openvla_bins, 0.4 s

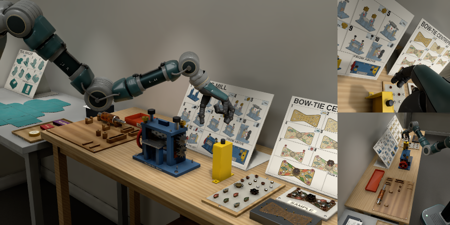R 159 26 1447, -3 98 20, 97 -2 24, 74, tips 15 2 124, 24 92 125, 6 92 125, -10 40 66, -22 39 60. Base. Camera 648, 0 -96 -29

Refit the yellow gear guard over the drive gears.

143 146 117 139 72 111 198 128 128 128 128 128 128 128 128 128 128 128 128 128 128 128 128 128 128
